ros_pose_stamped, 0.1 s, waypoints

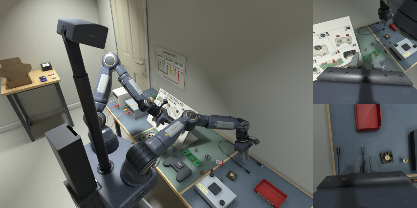R 605 -498 88, -11 -37 -92, -98 20 4, 26. L 429 -92 249, 55 -54 -64, -70 -72 0, 34. Base. Camera -269 -634 980, 59 59 -56, 70 -72 -2
right_pose: {position: {x: 0.6049, y: -0.4976, z: 0.0876}, orientation: {x: 0.625, y: -0.755, z: 0.109, w: 0.166}}
right_gripper: {position: 0.0259}
left_pose: {position: {x: 0.4286, y: -0.0923, z: 0.2492}, orientation: {x: 0.839, y: -0.339, z: 0.395, w: 0.161}}
left_gripper: {position: 0.0339}
base: {forward: 0.0000, left: 0.0000, turn_left: 0.000}

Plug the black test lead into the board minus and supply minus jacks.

right_pose: {position: {x: 0.6040, y: -0.5042, z: 0.0723}, orientation: {x: 0.593, y: -0.778, z: 0.127, w: 0.164}}
left_pose: {position: {x: 0.4323, y: -0.0940, z: 0.2463}, orientation: {x: 0.835, y: -0.340, z: 0.400, w: 0.164}}
base: {forward: -0.0004, left: -0.0003, turn_left: -0.001}
